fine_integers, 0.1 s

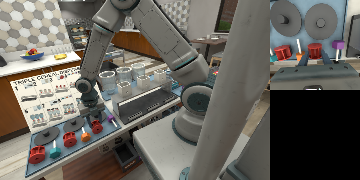R 365 335 59, -1 6 -100, 9 -99 -6, 42. Base. Camera -144 337 502, 78 -37 -50, -46 -88 -7
36505,33537,5856,-30769,-1391,157,4228,0,0,0

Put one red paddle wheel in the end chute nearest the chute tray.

36554,33541,5660,-30769,-1377,140,4228,-4,2,-1
